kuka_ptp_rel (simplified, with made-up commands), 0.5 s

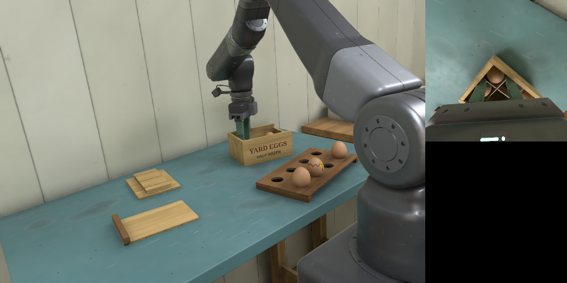R joints 14 61 56 1 62 -43, 682 -223 67, 2 1 -100, 47 -88 0, 43. Torso joints 515. Base. Camera -143 460 405, 79 -53 -30, -59 -80 -11

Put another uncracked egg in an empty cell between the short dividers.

PTP_REL {A1 0.71, A2 -4.12, A3 1.22, A4 -0.01, A5 2.94, A6 1.08}
